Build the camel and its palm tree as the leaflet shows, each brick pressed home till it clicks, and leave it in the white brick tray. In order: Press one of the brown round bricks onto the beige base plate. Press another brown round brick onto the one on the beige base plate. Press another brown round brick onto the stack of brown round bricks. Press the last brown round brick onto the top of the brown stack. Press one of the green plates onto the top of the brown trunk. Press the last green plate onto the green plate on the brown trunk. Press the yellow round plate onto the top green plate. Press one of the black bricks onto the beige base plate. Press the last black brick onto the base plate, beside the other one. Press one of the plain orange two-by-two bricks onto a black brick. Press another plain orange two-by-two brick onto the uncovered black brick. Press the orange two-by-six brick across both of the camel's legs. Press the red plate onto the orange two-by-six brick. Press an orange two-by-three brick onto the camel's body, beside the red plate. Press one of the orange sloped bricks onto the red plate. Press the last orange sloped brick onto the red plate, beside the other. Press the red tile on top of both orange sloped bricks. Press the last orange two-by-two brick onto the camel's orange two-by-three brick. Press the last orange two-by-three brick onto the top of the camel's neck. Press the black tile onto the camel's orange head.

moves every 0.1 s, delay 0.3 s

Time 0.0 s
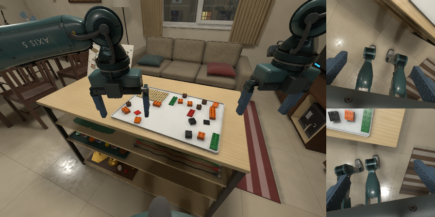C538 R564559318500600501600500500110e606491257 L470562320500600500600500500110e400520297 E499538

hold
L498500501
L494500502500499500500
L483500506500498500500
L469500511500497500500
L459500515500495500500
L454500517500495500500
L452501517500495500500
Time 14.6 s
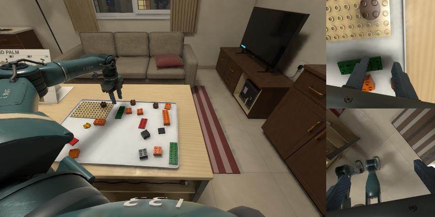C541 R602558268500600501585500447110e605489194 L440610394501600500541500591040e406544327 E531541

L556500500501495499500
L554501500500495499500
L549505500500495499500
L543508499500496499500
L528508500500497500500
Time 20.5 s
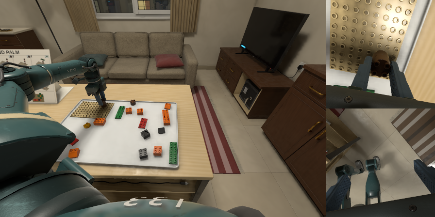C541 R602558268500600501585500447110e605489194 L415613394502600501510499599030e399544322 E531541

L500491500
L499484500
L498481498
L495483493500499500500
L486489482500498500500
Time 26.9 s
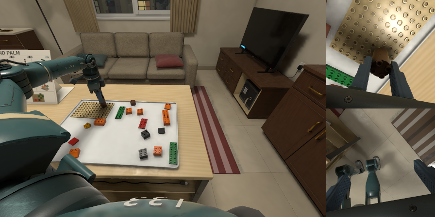C540 R602558268500600501585501447110e605489195 L415609395502600501472500596030e399542323 E531541

L500508499
L500503500499501500510
L500502500
hold
hold
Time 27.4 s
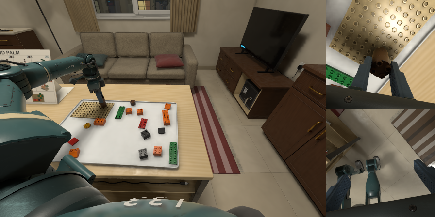C541 R602558268500600501585500447110e605489194 L415609394502600501472500596034e399542322 E531541

L501497500
L500491500
L501484500
L506481501
L514482502500502500500
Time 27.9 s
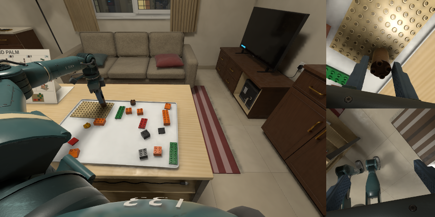C541 R602558268500600501585500447110e605489194 L415609394502600500472501596040e399542321 E531541

L530489505500505500500
L546497508500507500500
L556504509500509500500
L559510509500509500500
L556521508500509500500
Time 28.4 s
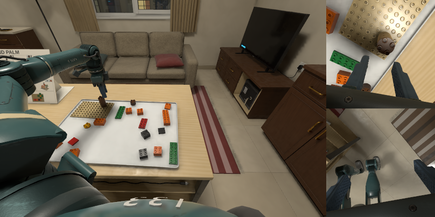C541 R602558268500600501585500447110e605489194 L425601396502600500477500597040e401540323 E531541

L548530507500507500500
L532526505501505500500
L517516503
L506507501
hold
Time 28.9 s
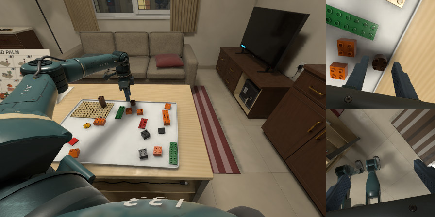C541 R602558268500600501585500447110e605489194 L453611399502600500492500600040e416544333 E531541

hold
hold
L499503500
L499507500
L499510500499500500500
L500511501
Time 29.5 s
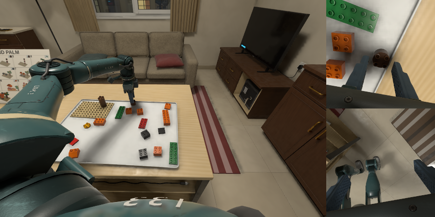C541 R602558268500600501585500447110e605489194 L456613399502600501493500600040e420545334 E531541

L500508501
L500505500
L500503499
L500502500500500500460
hold
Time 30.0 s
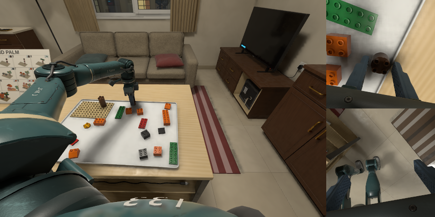C541 R602558268500600501585500447110e605489194 L456618400502600500493500600040e421547334 E531541

hold
hold
L500498500
L500491500
L497482499
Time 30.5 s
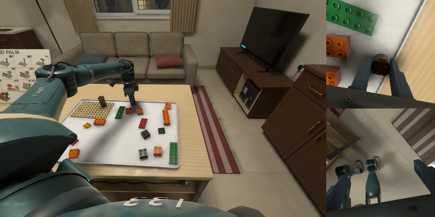C541 R602558268500600501585500447110e605489194 L456619400502600500493500600030e421548334 E531541

L488468498500502500500e486484494
L477458497500503500500
L463462494500504500500
L453473493500506500500
L448486492500507500500
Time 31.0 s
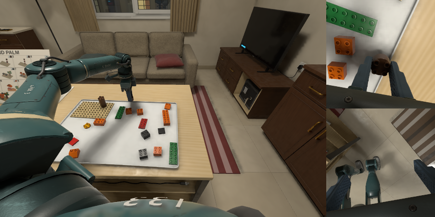C541 R602558268500600501585500447110e605490194 L452609399502600500495500600030e418545333 E531541

L448495492499506500500
L451501492499506500500
L458503493500505500500
L472503496500504500500
L486503498
